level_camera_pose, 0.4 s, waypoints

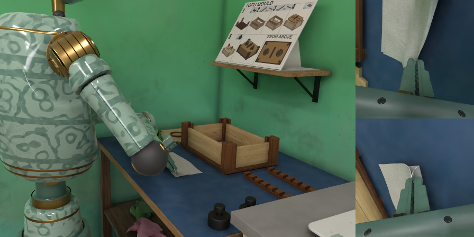R -7 460 1152, 50 83 24, -74 56 -37, 2. L -95 458 1328, 50 83 25, -74 56 -38, 2. Base. Camera 1307, 1 23 97, 100 -2 0
R498615538550583524426556463002 L476614582550583525426556462002 B500500500

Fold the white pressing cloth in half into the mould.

R501609539550583524426556463001 L479608583550583525426556462001
